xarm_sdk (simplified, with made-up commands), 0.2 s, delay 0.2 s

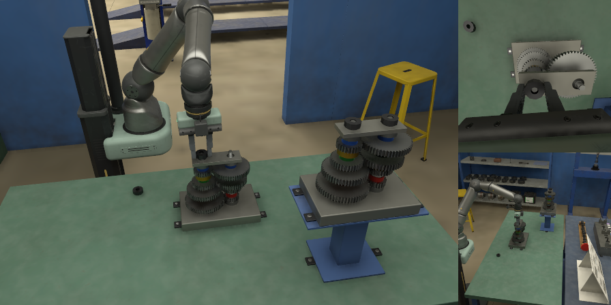R 225 -473 216, 0 0 -100, 100 4 0, 33. Base. Camera 170 -1362 797, 12 83 -55, 99 -16 -2
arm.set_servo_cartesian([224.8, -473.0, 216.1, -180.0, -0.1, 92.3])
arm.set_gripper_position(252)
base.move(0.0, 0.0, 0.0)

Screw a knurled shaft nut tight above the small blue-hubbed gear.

arm.set_servo_cartesian([224.8, -473.0, 216.2, -179.9, -0.1, 115.0])
arm.set_gripper_position(329)
base.move(0.1, 0.0, 0.0)
